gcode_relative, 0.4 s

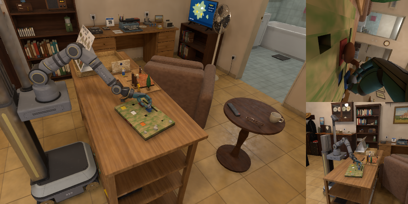R 609 -328 60, 28 -79 -55, 96 23 16, 16, tips 13 25 105, 18 55 106, 3 52 105. Base. Camera 192 -1170 752, 39 72 -58, 89 -45 4

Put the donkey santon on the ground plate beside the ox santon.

G91 G1 X-0.9 Y1.8 Z-11.9 A-1.4 B-1.5 C0.0 S0.9
